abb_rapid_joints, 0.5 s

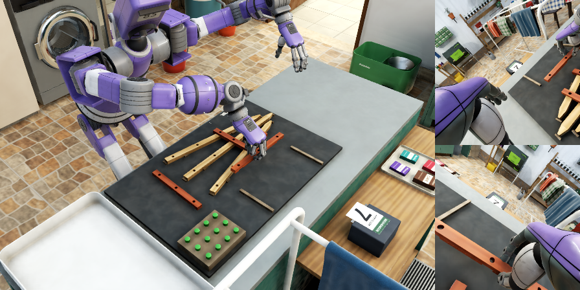R joints 139 10 -110 88 69 -68 87, 595 55 77, 0 0 -100, 100 -1 0, 15, tips 15 31 124, 24 61 125, 7 61 125, -10 41 58. L joints 122 85 -59 106 94 -83 8, 472 388 229, 0 0 -100, -97 25 0, 96, tips 15 12 123, 21 -106 124, 4 -106 125, -13 -107 122. Torso joints 341. Base. Camera 1214 -783 1007, -52 55 -65, 73 68 0
T_ROB_R: MoveAbsJ [139.0,9.6,-110.3,88.3,68.8,-67.6,87.1], vmax, fine, tool0;
T_ROB_R: g_MoveTo 14.8;
T_ROB_R: Set_thumb [15.2,31.1,124.1];
T_ROB_R: Set_index [24.0,60.8,125.3];
T_ROB_R: Set_middle [7.0,60.9,125.2];
T_ROB_R: Set_ring [-10.0,41.3,57.8];
T_ROB_L: MoveAbsJ [122.1,84.8,-59.2,105.9,93.6,-82.7,8.1], vmax, fine, tool0;
T_ROB_L: g_MoveTo 96.0;
T_ROB_L: Set_thumb [15.1,12.0,123.1];
T_ROB_L: Set_index [21.1,-105.7,124.2];
T_ROB_L: Set_middle [4.0,-106.2,125.3];
T_ROB_L: Set_ring [-12.5,-106.9,121.5];
Set_torso [340.7];
Set_base [0.0,0.0,0.0];

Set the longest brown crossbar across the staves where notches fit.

T_ROB_R: MoveAbsJ [140.0,22.6,-109.6,99.2,69.9,-55.6,66.5], vmax, fine, tool0;
T_ROB_R: g_MoveTo 0.1;
T_ROB_R: Set_thumb [17.0,49.2,117.3];
T_ROB_R: Set_index [22.3,51.1,122.0];
T_ROB_R: Set_middle [6.1,51.0,121.0];
T_ROB_R: Set_ring [-10.0,42.3,55.8];
T_ROB_L: MoveAbsJ [122.0,84.8,-59.3,105.9,93.6,-82.6,8.1], vmax, fine, tool0;
Set_torso [341.6];
